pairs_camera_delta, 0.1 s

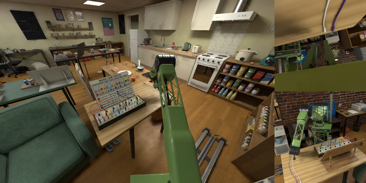R 299 20 1076, 46 88 -11, 79 -35 51, 22. Base. Head -2 35. Camera 1493, 0 -82 -57

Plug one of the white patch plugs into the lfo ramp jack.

position x=+34 y=+28 z=+0 rotation rx=-3.5 ry=+1.4 rz=-2.1 | base forward=+0 left=+0 turn_left=+0.0 | head pan=-0.1 tilt=+0.1
